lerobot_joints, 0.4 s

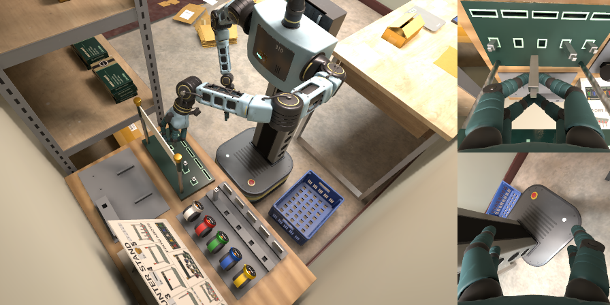R joints -23 52 -61 88 121 -8 7, 63 -168 562, 6 61 -79, 63 -64 -45, 112, tips 19 -66 131, 19 66 131, -19 66 131, -19 -66 131. L joints 101 14 -102 78 80 -72 -25, 597 16 1002, 42 -1 -91, 3 100 1, 7, tips 19 12 130, 19 -12 130, -19 -4 128, -19 6 128. Torso joints 697. Base. Camera 860 562 1880, -39 -36 -85, -78 62 9
{"right_j1.pos": -23.5, "right_j2.pos": 52.0, "right_j3.pos": -61.2, "right_j4.pos": 88.4, "right_j5.pos": 120.6, "right_j6.pos": -8.4, "right_j7.pos": 6.6, "right_grip.pos": 100, "right_thumb_x.pos": 18.6, "right_thumb_y.pos": -66.0, "right_thumb_z.pos": 131.1, "right_index_x.pos": 18.6, "right_index_y.pos": 65.9, "right_index_z.pos": 131.1, "right_middle_x.pos": -18.6, "right_middle_y.pos": 65.9, "right_middle_z.pos": 131.1, "right_ring_x.pos": -18.6, "right_ring_y.pos": -65.9, "right_ring_z.pos": 131.1, "left_j1.pos": 101.3, "left_j2.pos": 13.7, "left_j3.pos": -102.2, "left_j4.pos": 78.1, "left_j5.pos": 80.1, "left_j6.pos": -72.1, "left_j7.pos": -24.6, "left_grip.pos": 7, "left_thumb_x.pos": 19.0, "left_thumb_y.pos": 11.9, "left_thumb_z.pos": 129.7, "left_index_x.pos": 18.6, "left_index_y.pos": -11.8, "left_index_z.pos": 130.1, "left_middle_x.pos": -18.6, "left_middle_y.pos": -4.2, "left_middle_z.pos": 127.9, "left_ring_x.pos": -18.6, "left_ring_y.pos": 5.8, "left_ring_z.pos": 128.0, "t1.pos": 697.0, "forward.pos": 0.0, "left.pos": 0.0, "turn_left.pos": 0.0}

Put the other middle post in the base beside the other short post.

{"right_j1.pos": -23.3, "right_j2.pos": 52.2, "right_j3.pos": -61.5, "right_j4.pos": 88.8, "right_j5.pos": 120.5, "right_j6.pos": -8.1, "right_j7.pos": 6.8, "right_grip.pos": 100, "right_thumb_x.pos": 18.6, "right_thumb_y.pos": -65.8, "right_thumb_z.pos": 131.2, "right_index_x.pos": 18.6, "right_index_y.pos": 65.7, "right_index_z.pos": 131.2, "right_middle_x.pos": -18.6, "right_middle_y.pos": 65.7, "right_middle_z.pos": 131.2, "right_ring_x.pos": -18.6, "right_ring_y.pos": -65.7, "right_ring_z.pos": 131.2, "left_j1.pos": 94.9, "left_j2.pos": 5.7, "left_j3.pos": -105.0, "left_j4.pos": 70.7, "left_j5.pos": 76.0, "left_j6.pos": -66.9, "left_j7.pos": -22.0, "left_grip.pos": 0, "left_thumb_x.pos": 19.0, "left_thumb_y.pos": -7.0, "left_thumb_z.pos": 120.7, "left_index_x.pos": 18.6, "left_index_y.pos": 18.2, "left_index_z.pos": 111.1, "left_middle_x.pos": -18.6, "left_middle_y.pos": 19.6, "left_middle_z.pos": 112.1, "left_ring_x.pos": -18.6, "left_ring_y.pos": -16.6, "left_ring_z.pos": 113.6, "t1.pos": 696.2, "forward.pos": 0.2, "left.pos": 0.0, "turn_left.pos": 0.0}
